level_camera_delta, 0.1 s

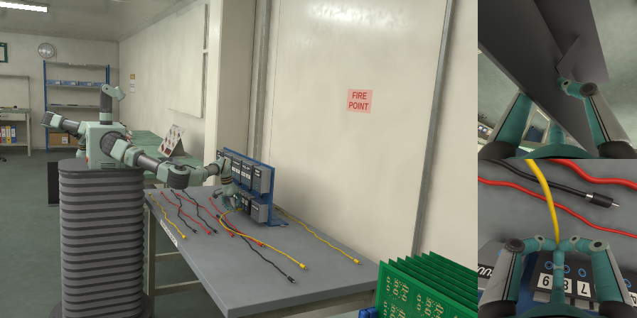R 10 608 1900, 27 96 6, -16 -2 99, 2, tips 0 -10 135, 8 5 135, -5 6 130. L -1014 599 2602, -12 97 23, 42 25 -87, 0, tips 0 7 146, 5 -6 146, -4 -6 145. Base. Camera 650, 1 18 98, 100 -6 0

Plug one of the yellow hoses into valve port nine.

R510498503498503502498t500509493i490493492m502496498 L501497500500500500557t500463468i460527451m538526454 B500500500
